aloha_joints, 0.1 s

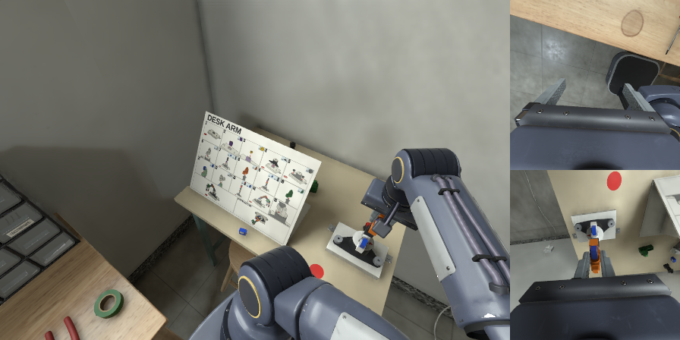R joints 24 -62 -42 122 -55 79 -149, -74 -467 226, -2 -22 -98, 100 -5 -1, 19. L joints -28 -34 -50 112 -45 85 -7, 189 470 234, 0 0 -100, 17 -99 0, 110. Torso joints 422. Base. Camera 13 -65 714, 38 -56 -74, -83 -56 0
[-0.496, -0.602, -0.881, 1.961, -0.784, 1.489, -0.121, 1.00, 0.423, -1.077, -0.742, 2.130, -0.966, 1.382, -2.599, 0.17, 0.422, 0.000, 0.000, 0.000]

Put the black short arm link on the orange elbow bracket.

[-0.496, -0.602, -0.881, 1.961, -0.784, 1.489, -0.121, 1.00, 0.457, -1.062, -0.647, 2.057, -0.893, 1.472, -2.632, 0.17, 0.422, 0.000, 0.000, 0.000]
